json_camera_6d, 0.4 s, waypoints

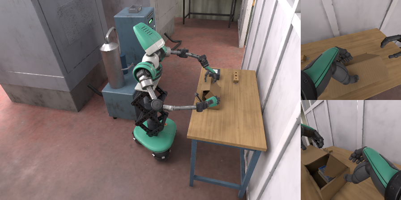R 523 -1 1731, 31 1 95, 86 -42 -28, 50, tips 15 15 125, 21 79 126, 4 79 125, -12 80 122, -28 82 109. L 541 -172 1859, -14 98 16, -96 -17 23, 56, tips 15 -11 124, 21 -82 125, 4 -82 125, -12 -83 121, -27 -85 109. Base. Camera 1302, -9 -77 -63
{"right": {"position": [0.523, -0.001, 1.731], "rotation": [-0.398, -0.907, 0.135, 0.864, -0.420, -0.279], "gripper": 0.050, "thumb": [0.015, 0.015, 0.125], "index": [0.021, 0.079, 0.126], "middle": [0.004, 0.079, 0.125], "ring": [-0.012, 0.080, 0.122], "little": [-0.028, 0.082, 0.109]}, "left": {"position": [0.541, -0.172, 1.859], "rotation": [-0.252, 0.125, -0.960, -0.958, -0.175, 0.229], "gripper": 0.056, "thumb": [0.015, -0.011, 0.124], "index": [0.021, -0.082, 0.125], "middle": [0.004, -0.082, 0.125], "ring": [-0.012, -0.083, 0.121], "little": [-0.027, -0.085, 0.109]}, "base": [0.000, 0.000, 0.000]}

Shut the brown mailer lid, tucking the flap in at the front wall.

{"right": {"position": [0.522, -0.002, 1.731], "rotation": [-0.398, -0.907, 0.136, 0.864, -0.420, -0.279], "gripper": 0.050, "thumb": [0.016, 0.015, 0.125], "index": [0.021, 0.079, 0.126], "middle": [0.004, 0.079, 0.125], "ring": [-0.012, 0.080, 0.122], "little": [-0.028, 0.081, 0.109]}, "left": {"position": [0.529, -0.145, 1.887], "rotation": [-0.382, 0.113, -0.917, -0.921, 0.030, 0.388], "gripper": 0.056, "thumb": [0.015, -0.011, 0.124], "index": [0.021, -0.083, 0.125], "middle": [0.004, -0.082, 0.125], "ring": [-0.012, -0.083, 0.121], "little": [-0.027, -0.085, 0.109]}, "base": [0.000, 0.000, 0.000]}
